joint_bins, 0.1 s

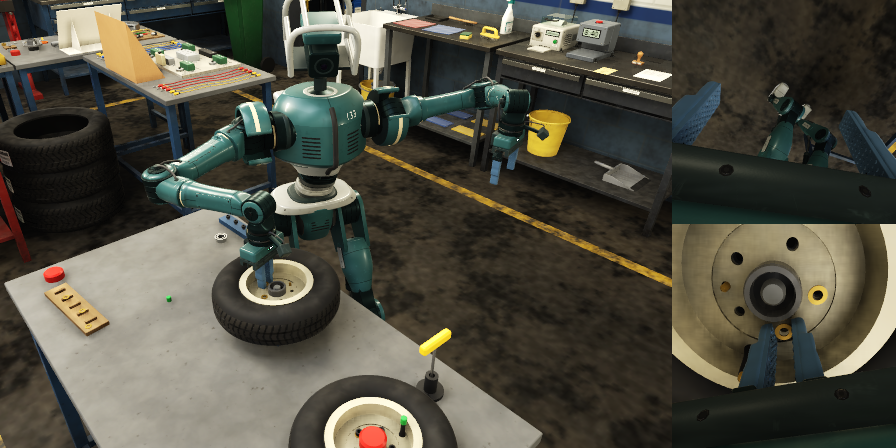R joints 79 60 -77 104 -95 94 7, 451 -297 108, 0 1 -100, 59 -81 0, 15. L joints 143 80 -125 106 -77 104 -124, 373 428 245, 0 0 -100, 52 -85 0, 110. Torso joints 411. Base. Camera 1487 -519 922, -79 31 -53, 36 93 1

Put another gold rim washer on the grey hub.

128 128 128 127 128 128 128 31 128 128 128 128 128 128 128 255 128 128 128 128
